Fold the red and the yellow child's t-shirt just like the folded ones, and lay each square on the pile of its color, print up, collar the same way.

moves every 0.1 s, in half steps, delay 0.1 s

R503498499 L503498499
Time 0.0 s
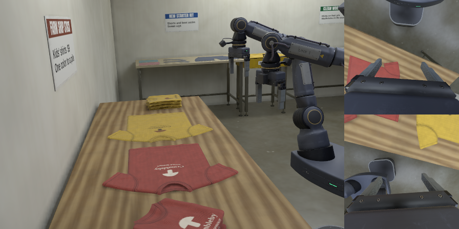C516 R579572656500600500458500591110e651544663 L589586557500600500542500409110e662549539

R503494499 L503496499
R503486499e500488500 L503488499e500488500
R503476499e502476501 L503476499e500474500
R503464499e502462501 L503462499e501462498
R503454499e500458500 L503454499e500458500
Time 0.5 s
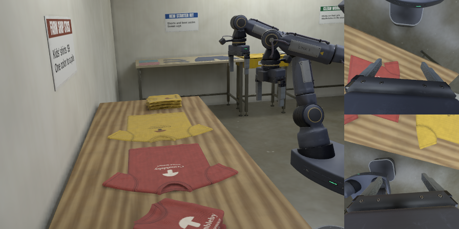C516 R579569656500600500457500590110e651542663 L589582557500600500542500409110e662547540

R503444499e496454498 L503444499e497456501
R503442499e496456498 L503444499e497456503
R503450499e498456499 L503450499e499456502
R503450497e498456499 L503452499e499456502
R505456498e500456500 L503456499e500456500
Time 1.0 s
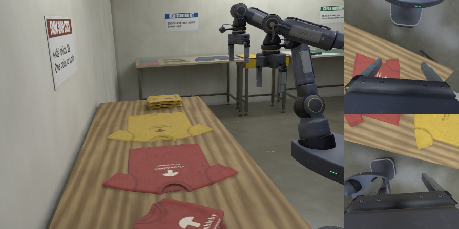C516 R579554656500600500457500590110e650528663 L589568557500600500542500409110e662533540

R504456500e500456500 L503456499e501456498
R503456499e500456500 L504456500e501456498
R503452499e498456499 L505452498e500456500
R503452499e498456499 L503454499e500456500
R503454499e500456500 L503456499e500456500
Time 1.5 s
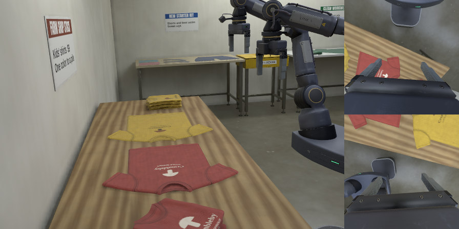C516 R579544656500600500458500591110e650519663 L589557557500600500542500409110e662524540

R503456499e502456501 L503456499e500456500
R503456497e500456500 L503454499e500456500
R505454498e502456501 L503454499e500456500
R504456500e500458500 L503458499e500456500
R503454499e500456500 L503456497e501456498
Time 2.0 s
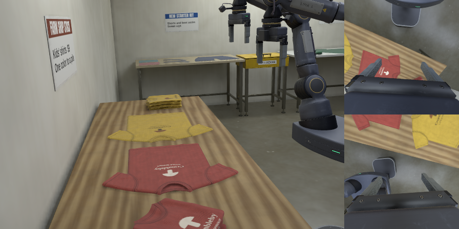C516 R579533656500600500458500591110e650507663 L589546557500600500542500409110e662513540

R503458499e500456500 L504458500e501454498
R503468499e506456501 L503466499e503454497
R504480500e504470500 L503480499e503468497
hold
hold
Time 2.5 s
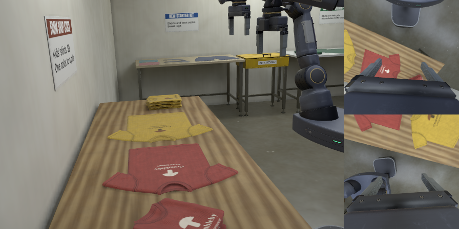C516 R579525656501600500458500591110e651497663 L589539557500600500542500409110e662502539

R503496497
hold
hold
B502500499
B509499493
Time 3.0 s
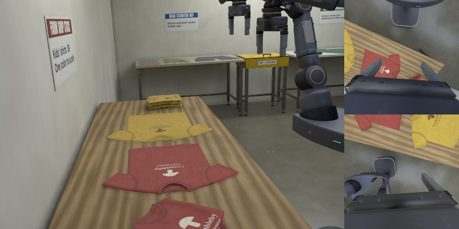C516 R579525656500600500457500591110e651497663 L589539557500600500542500409110e662502539

B521497483
B535495471
L496500498 B548493461
B557492455
B562491450
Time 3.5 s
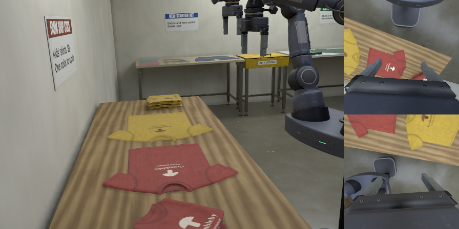C516 R570525661500600500466500594110e643497662 L571538562500600500534500406110e645502538

B565490448
B564490448
B559491452
B553492456
B542494466
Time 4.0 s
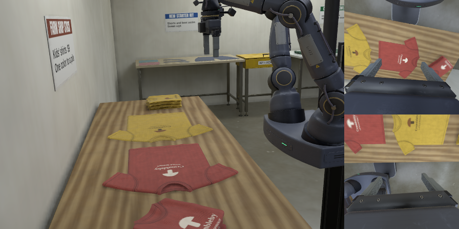C516 R551525675501600500483500599110e624497662 L534539577501600500517500401110e604502540

B530496475
B515498488
hold
hold
hold
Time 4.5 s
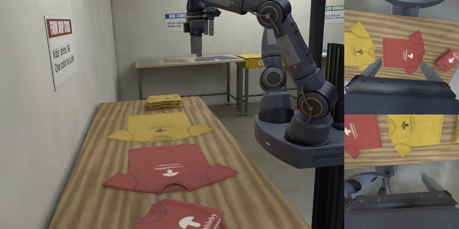C516 R547525680500600500489500599110e617497663 L524538584500600500511500401110e588501543

hold
hold
hold
hold
hold
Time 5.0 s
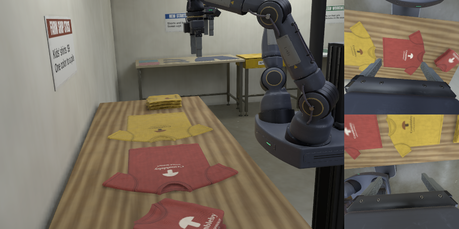C516 R546525680500600500489500599110e617497664 L524538584500600500511500401110e587502543

hold
R502500496 L502500496
R495504491500496500500 L498504490500504500500
R486510483500492500496 L496508480500508500496
R473520472500488500500 L490514469500512500500
R464528464500484500492 L484522462500516500492
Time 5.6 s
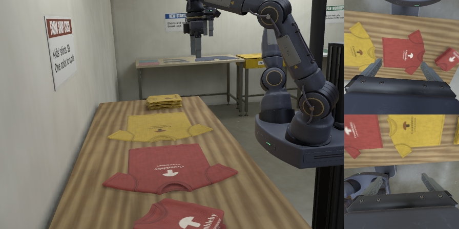C516 R545526678500600500486500599110e616497664 L523539582500600500508500400110e587502542

R453536457500480500500 L478528455500520500500
R449542453500476500491 L477534448500524500490
R449546453499476502500 L475534447502524501500
R451546452499476502496 L475536447502526501496
R451548452501474503500 L476538450500526500500
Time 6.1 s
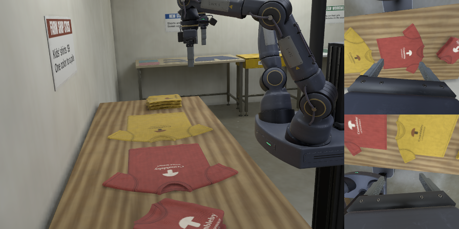C516 R533536668501600500469501595097e608497665 L517547571500600500490500400098e586502535

R451548454502474501497 L476540452500524500496
R450550456500476500500 L476542452499524502500
R452550456500476500496 L476544452499524502496
R453552459499476502500 L478542455500524500500
R454552460499476502496 L478544457500524500496
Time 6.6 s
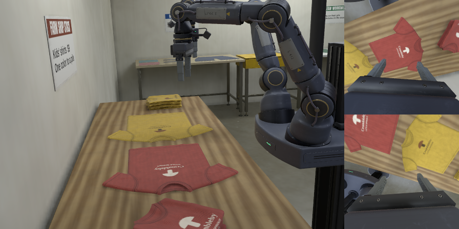C516 R519549657501600500449500586086e596499665 L510558558500600500468500405086e583504529

R454554460499474502500 L475546458500526500500
R456552461500474500496 L476546461500526500496
R457554463500476500500 L478546462500524500500
R456556465499476502496 L477548463499524502496
R458556466499476502500 L477548463499524502500
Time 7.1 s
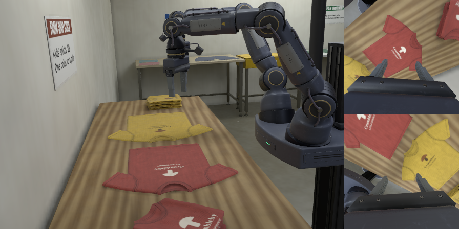C516 R506565646501600500429501571074e581504663 L503571547501600500446500416074e577508524

R458556466499476502496 L476550465500524500496
R459556469500476500500 L477550468500524500500
R459560469502476501496 L476552470500526500496
R461560469500476500500 L476552470500526500500
R460560471499474502496 L476554471501524503497
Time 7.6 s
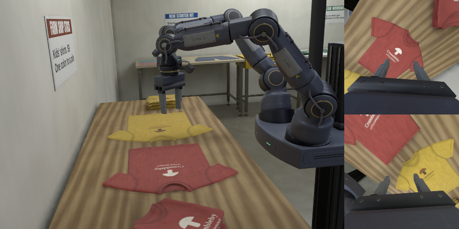C516 R495579639501600500417501555066e570509661 L497583540501600500430500429066e572513521

R461560474499474502500 L477554474501524503500
R463560475499476502496 L478554477500524500496
R463562475499476502500 L476554476500524500500
R463562475500476500500 L475556478500524500497
R465562476502478501500 L476556480499522502500
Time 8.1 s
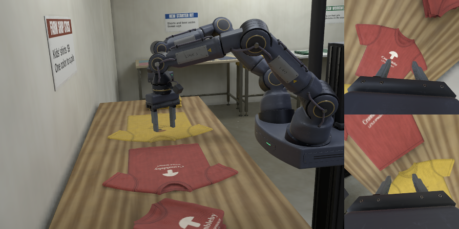C516 R485595632500600500406500535058e557519657 L490598533501600500416501446059e565521518

R466564478501478503495 L478560481499522502497
R468568479499478502500 L478562481500522500500
R469568482500478500497 L478562481500522500497
R467572481500478500500 L477566483500522500500
R470572480500478500497 L479568484499522502497
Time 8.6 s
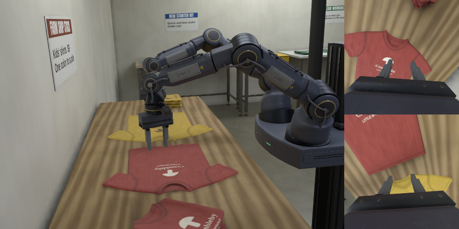C516 R476612626500600500401500516050e546531653 L483614528501600500407501464050e557531516

R471572482499478502500 L481570485500522500500
R472572483499478502500 L481568485502522501500
R475568487499480502500 L482566487502520501500
R480558487502484501497 L484556491499518502497
R486544492502488501500 L488542492499512502500
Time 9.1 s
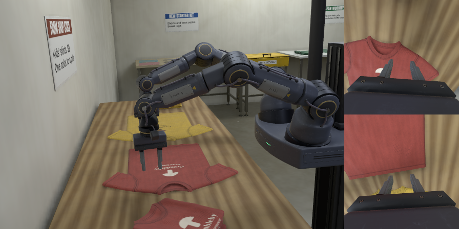C516 R468631621500600500400500496047e537546648 L477632524501600501402501482047e550545515

R492530494500490500500 L494528495499508502500
R496514498 L499512497500504500500
L502504501
hold
hold
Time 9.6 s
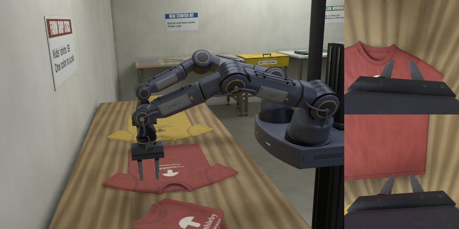C516 R465639620501600500401501489044e534553645 L475639523501600500401501489044e548551515

hold
hold
R504496502
R504496500 L504496500
R504496500
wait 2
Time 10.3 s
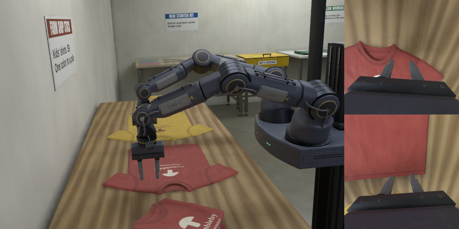C516 R465638620500600500401500489044e535552645 L476638523500600500401500489044e548550515

hold
R502504501 L502502501
R502508501 L500508500
R502516501 L500516500
R500520500 L501520498
R499526502 L501526498
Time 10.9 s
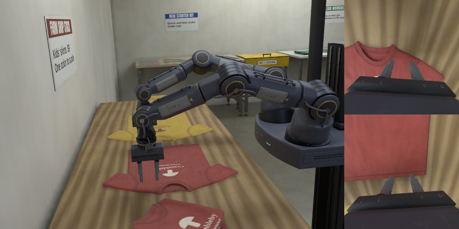C516 R465641620501600500401501489044e534553645 L475641523501600500401501489044e548552515

R499528502e493530501 L498528499
R499526502 L498526499
R500524500 L498524499
R500518500 L500518500
R502510501 L500512500
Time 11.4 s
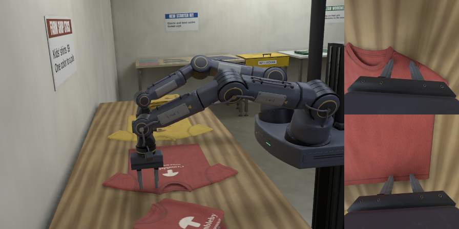C516 R464648620501600500401501489044e533559645 L474648523501600500401501489044e546557516

R502504501
hold
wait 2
R502502501 L502502501
R502504501 L502506501
R502504501
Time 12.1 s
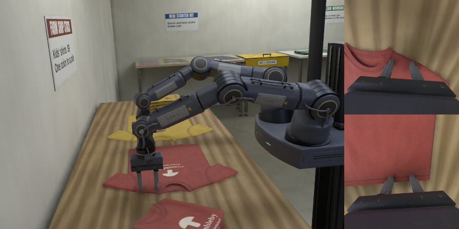C516 R464649620500600500401500489044e533560645 L474649523501600500401501489044e546559516

hold
hold
R502504501500500500495 L504504500500500500496
hold
hold
hold
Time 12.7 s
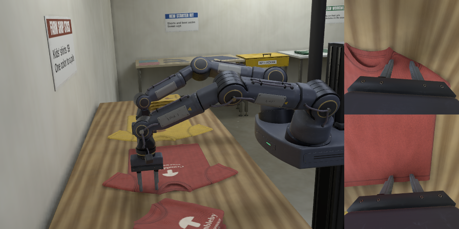C516 R464649620500600500401500490044e533561645 L474649523500600500401500489044e546559516

R504502500 L503504499500500500497
hold
R504504500500500500496 L503504499500500500497
hold
R504502502500500500497
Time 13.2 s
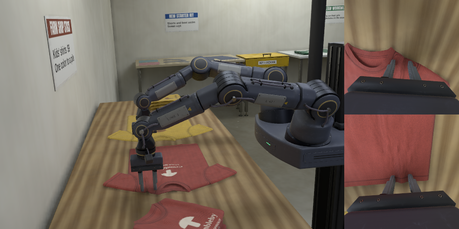C516 R464649620500600500401500490036e533560645 L474649523500600500401500489035e545559516

R504502502500500500490
R502504501500500500497 L504504502500500500496
R503504499500500500505
hold
hold
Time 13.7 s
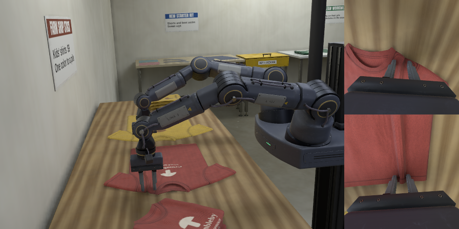C516 R464649621500600500401500490026e533560645 L474649523500600500401500489031e546559516

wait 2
R502502501500500500496 L504504500500500500496
hold
L504504500500500500496
hold
L502504501500500500497
